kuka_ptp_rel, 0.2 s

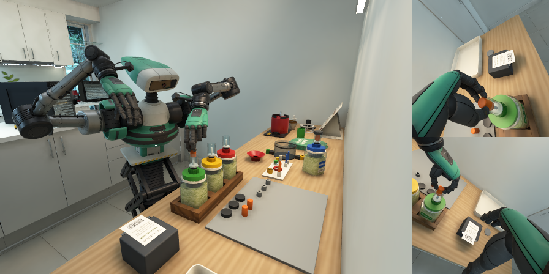R joints 116 70 -57 118 -84 98 -146, 424 -240 366, 0 -1 -100, 96 27 0, 96, tips 15 -12 123, 21 106 124, 4 106 125, -13 107 122, -28 104 102. L joints 132 27 -102 96 104 -55 22, 521 -49 255, 1 0 -100, -67 75 0, 15, tips 15 -32 124, 24 -62 125, 6 -62 125, -10 -43 56, -22 -42 51. Torso joints 191. Base. Camera 1115 -442 491, -77 58 -27, 61 79 -1

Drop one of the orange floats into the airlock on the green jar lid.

L: PTP_REL {A1 -0.44, A2 0.04, A3 -0.23, A4 0.29, A5 -0.61, A6 0.45, A7 0.30}
L: GRIP(0.0)
